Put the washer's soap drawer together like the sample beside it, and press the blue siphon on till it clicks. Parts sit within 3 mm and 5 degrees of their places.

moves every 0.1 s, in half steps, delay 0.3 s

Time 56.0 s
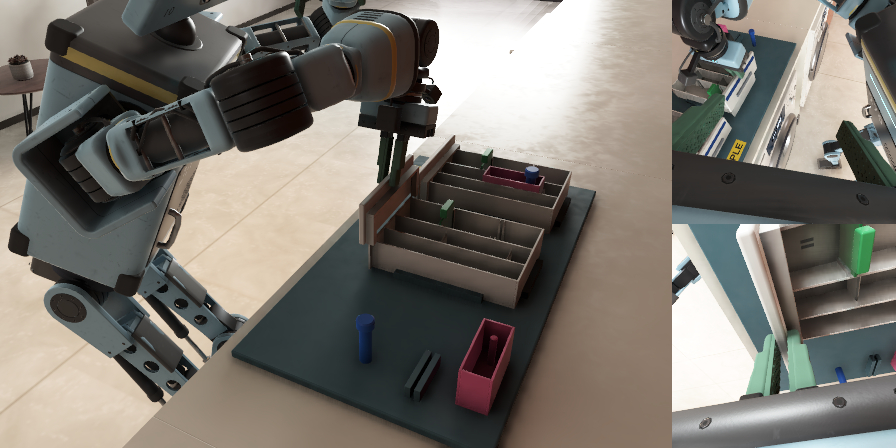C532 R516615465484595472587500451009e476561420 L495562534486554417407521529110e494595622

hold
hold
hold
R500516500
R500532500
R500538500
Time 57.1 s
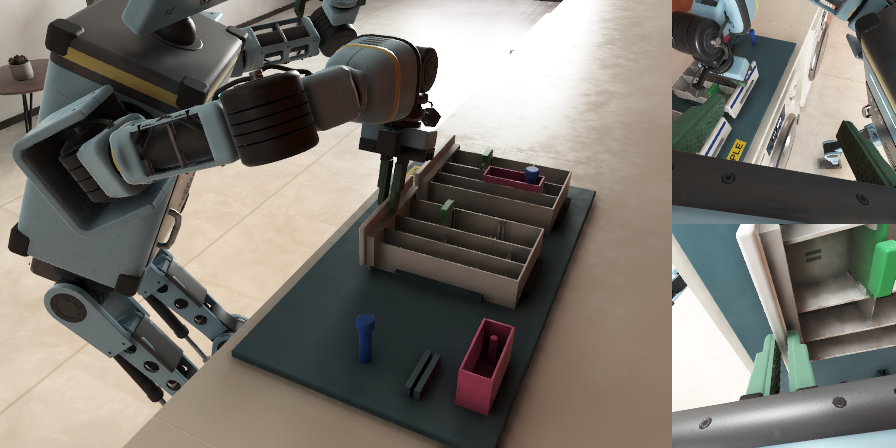C532 R516626465484595472587500451009e478566419 L495562534486554417407521529110e494595622

R500500500
hold
R500500500500500500540
R500500500500500500540
R500500500500500500540
R500500500500500500529
hold
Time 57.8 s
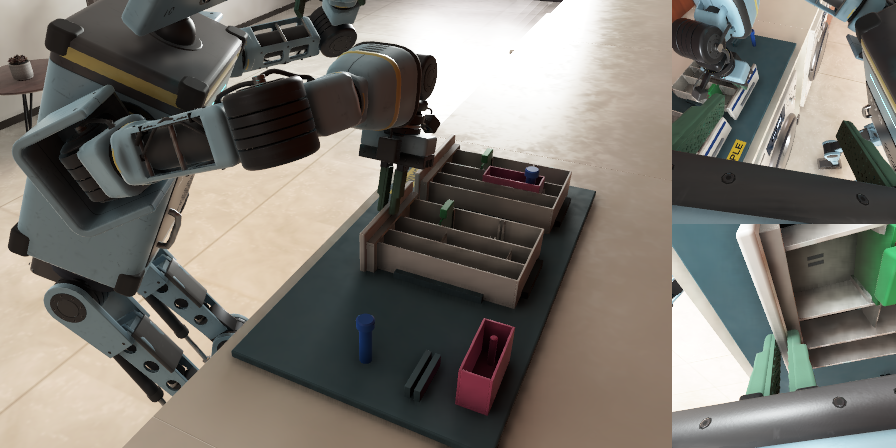C532 R516627465484595472587500451022e478566419 L495562534486554417407521529110e494594622

hold
R499496502e498492503
R503478507e498482511
R509458504
R518454466505498496500
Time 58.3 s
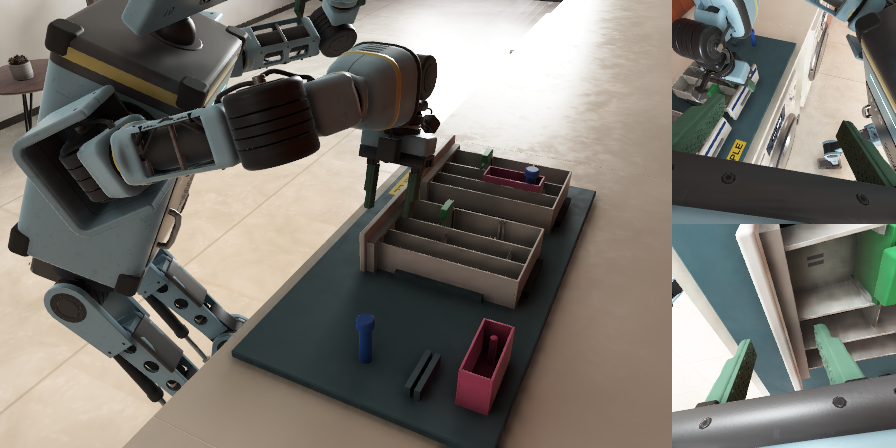C532 R516627465484595472587500451058e478566419 L495562534486554417407521529110e494595622

R526466423512498493500
R528478398518500491500
R527488393522500489500
R525496396523500487500e444526423
R527498397525500485500e443524432
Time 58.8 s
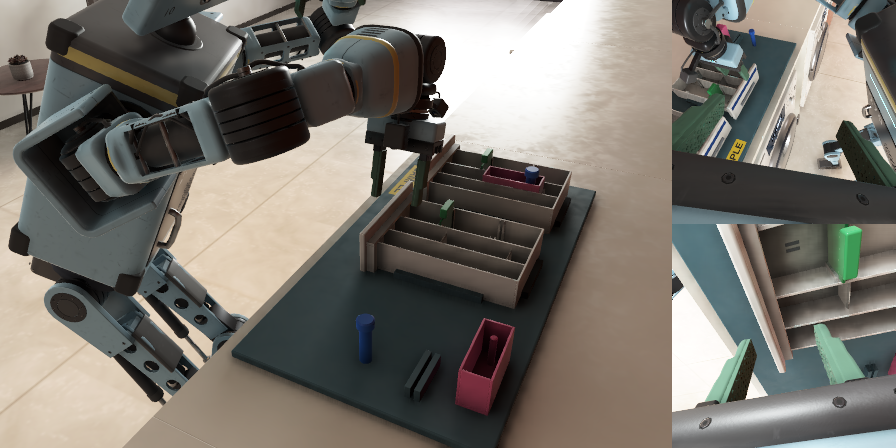C532 R521618452489597480588500452058e471564410 L495562534486554417407521529110e494595622

R528498395527498485500e447530439
R526500394527498485500e451534447
R526500394527500485500e456530458
R527500397527500485500
R526500399525500485500
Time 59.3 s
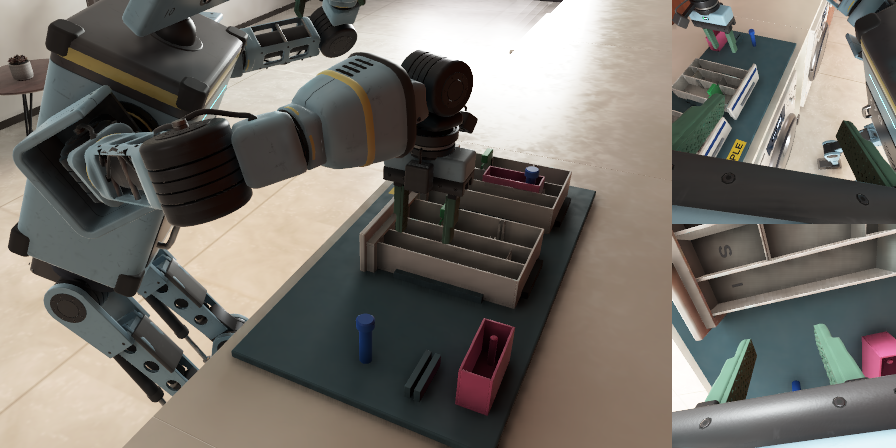C532 R528617425500600502588501453058e456572391 L495561534487554417407521529110e494594622

R526500399522500486500
R524502408517498490500
R521504420513498492500
R517506436509500494500
R514506454506500495500
